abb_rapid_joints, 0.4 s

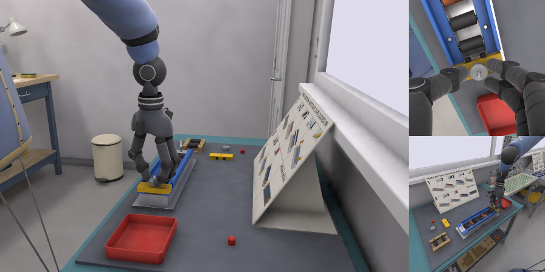R joints 125 36 -126 128 -62 13 -149, 599 -176 96, 0 1 -100, 82 -57 -1, 23, tips 0 -23 176, 15 23 178, -15 22 178. Torso joints 582. Base. Camera 665 -941 442, 8 95 -30, 100 -8 1
MoveAbsJ [124.8,36.3,-126.1,128.4,-62.4,13.2,-148.6], vmax, fine, tool0;
g_MoveTo 23.4;
Set_thumb [0.0,-23.3,176.5];
Set_index [15.2,22.7,178.3];
Set_middle [-15.2,22.5,178.1];
Set_torso [581.9];
Set_base [0.0,0.0,0.0];

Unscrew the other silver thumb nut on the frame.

MoveAbsJ [122.9,37.1,-123.6,128.0,-64.5,13.0,-105.7], vmax, fine, tool0;
g_MoveTo 28.0;
Set_thumb [0.0,-26.0,176.5];
Set_index [15.2,24.5,178.3];
Set_middle [-15.2,24.3,178.2];
